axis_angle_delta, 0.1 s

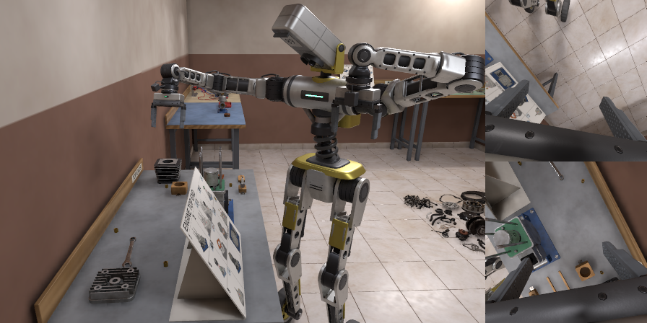R 450 -448 1110, 25 15 -96, 48 -88 -1, 108. L 330 270 1183, 0 0 -100, 0 100 0, 110. Base. Camera 1298 727 1431, -70 -64 -32, -68 74 0

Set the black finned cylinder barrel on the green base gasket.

right position: -2.3 -4.0 -3.1; rotation: -0.16 0.45 -0.88 16.5
left position: 0.0 0.0 0.0
base: 0.0 0.0 0.0
